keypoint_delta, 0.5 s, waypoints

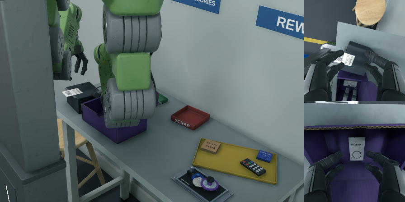R -98 717 1200, 12 98 13, -70 -1 72, 56, tips 18 -36 146, 18 36 146, -18 36 146, -18 -36 146. L -293 643 1366, 1 100 0, 61 -1 79, 51, tips 18 33 146, 18 -34 147, -18 -34 147, -18 34 147. Base. Camera 1581, 2 48 87, 100 -5 0

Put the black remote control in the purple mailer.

R576452431508498504486501492t500500500i500500500m500500500r500500500 L500500499493499491507499510t500495501i500506500m500506500r500494500 B500500500
